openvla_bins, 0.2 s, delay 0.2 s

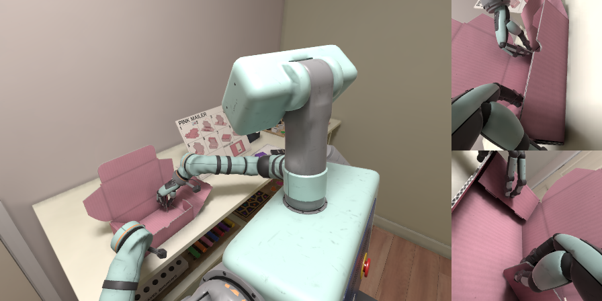R -226 209 866, -12 82 56, -94 9 -33, 0, tips 14 36 104, 18 45 106, 4 44 105. L -277 299 699, -31 80 52, 17 59 -79, 81, tips 13 10 103, 18 -89 104, 3 -91 105. Base. Camera 632, 0 -88 -47

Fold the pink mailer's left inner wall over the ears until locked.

128 128 128 128 128 128 0 128 128 128 128 128 128 128 128 128 128 128 128 128 128 128 255 128 128 128 128 128 128 128 128 128 128 128 128
